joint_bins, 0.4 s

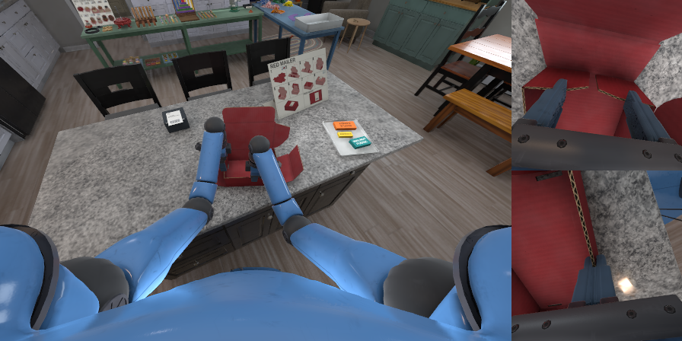R joints -24 26 89 5 -113 -66, 530 7 1078, 0 9 -100, -100 -4 0, 3. L joints -6 33 81 0 -113 -81, 614 157 1099, 3 0 -100, 100 5 3, 78. Torso joints 843. Base. Head 0 55. Camera 97 0 1758, 58 0 -82, 0 -100 0

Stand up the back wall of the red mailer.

128 128 128 128 128 128 86 128 128 128 128 128 128 214 128 128 128 128 128 128
